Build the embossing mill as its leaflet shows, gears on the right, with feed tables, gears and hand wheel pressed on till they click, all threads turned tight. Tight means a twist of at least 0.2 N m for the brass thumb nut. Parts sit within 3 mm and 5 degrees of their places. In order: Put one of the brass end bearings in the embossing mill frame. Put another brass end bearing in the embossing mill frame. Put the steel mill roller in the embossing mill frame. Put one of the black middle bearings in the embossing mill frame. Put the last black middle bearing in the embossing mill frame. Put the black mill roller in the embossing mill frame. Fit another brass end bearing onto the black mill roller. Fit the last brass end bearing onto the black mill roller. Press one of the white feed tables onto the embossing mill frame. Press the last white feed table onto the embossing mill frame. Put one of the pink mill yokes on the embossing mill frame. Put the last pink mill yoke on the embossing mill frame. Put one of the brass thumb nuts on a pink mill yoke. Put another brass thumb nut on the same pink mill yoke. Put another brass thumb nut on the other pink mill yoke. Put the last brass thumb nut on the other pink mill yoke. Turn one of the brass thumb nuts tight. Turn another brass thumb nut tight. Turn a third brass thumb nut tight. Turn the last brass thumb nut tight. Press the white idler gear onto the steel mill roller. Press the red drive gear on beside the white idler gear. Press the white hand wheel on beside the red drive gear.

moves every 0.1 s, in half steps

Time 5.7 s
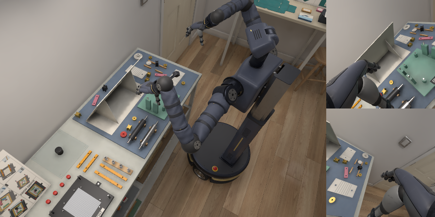C555 R561722535500600500427500568096t515488623i521606624m504606625r487607622l472604602e637685575 L497733430500600500573500432096t515512623i521394624m504394625r487393622l472396602e546741369

hold
R500496500 L500496500
R500488500e500490500 L500488500e500490500
R500478500e500478500 L500478500e502478500
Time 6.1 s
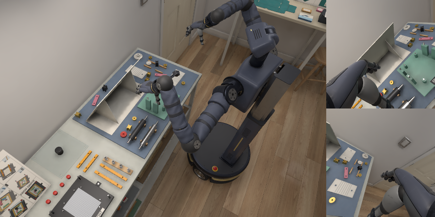C555 R561720535500600500427500568096t515488623i521606624m504606625r487607622l472604602e637684575 L497731430500600500573500432096t515512623i521394624m504394625r487393622l472396602e546740369

R502468500e500466500 L502468500e502466500
R502460500e500460500 L502458500e500460500
R502450500e500456498 L500448500e496454502
R500450500e500456498 L500450500e496454502
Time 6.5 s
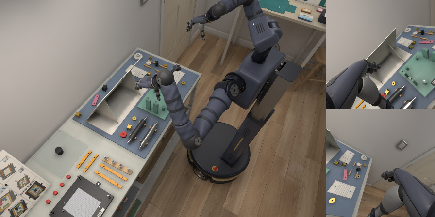C555 R562711535500600500427500568096t515488623i521606624m504606625r487607622l472604602e637676575 L497721430500600500573500432096t515512623i521394624m504394625r487393622l472396602e546732369

R500454500e500456498 L500454500e498456502
R500456500e500458500 L500456500e498458500
R500460500e500460500 L500460500e500460500
R500460500e500460500 L502460500e500460500
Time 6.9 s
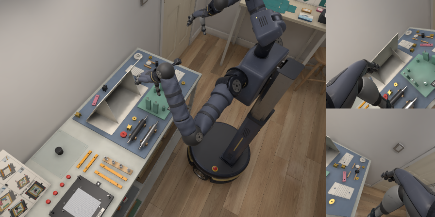C555 R561701535500600500427500568096t515488623i521606624m504606625r487607622l472604602e637667574 L497712430500600500573500432096t515512623i521394624m504394625r487393622l472396602e545723369

R500462500e500460500 L502462500e500460500
R500462500e500460502 L500462502e500460500
R502460502e500460502 L500460500e500458500
R502456502e500458500 L500456500e500458500
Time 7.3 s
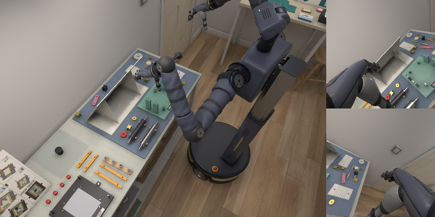C555 R562693535500600500427500568096t515488623i521606624m504606625r487607622l472604602e637658575 L497704430500600500573500432096t515512623i521394624m504394625r487393622l472396602e545714369

R500456500e500458500 L500456500e500458500
R500458500e500456500 L500456500e500458500
R500458500e500456500 L500458500e502458500
R500458500e500456500 L502458500e502456500
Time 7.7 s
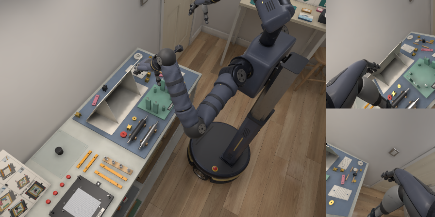C555 R561685535500600500427500568096t515488623i521606624m504606625r487607622l472604602e637649575 L497695430500600500573500432096t515512623i521394624m504394625r487393622l472396602e545705369

R500458500e500458500 L502458500e500456500
R502458500e500458500 L500458500e500458500
R502458500e500458500 L500458500e500458500
R500460500e500458500 L500458500e500458500
